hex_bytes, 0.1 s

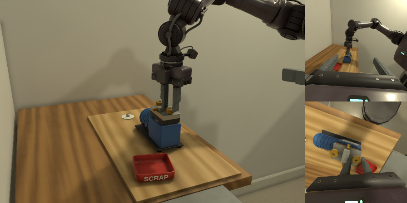R 55 282 781, 0 100 0, 73 0 -68, 31. L 275 100 464, -41 10 91, 91 -7 41, 110. Base. Camera 434, 0 33 95, 100 -1 0

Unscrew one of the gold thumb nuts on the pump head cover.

8048057FA8038028EDD237FF8017FB800800800000800800800
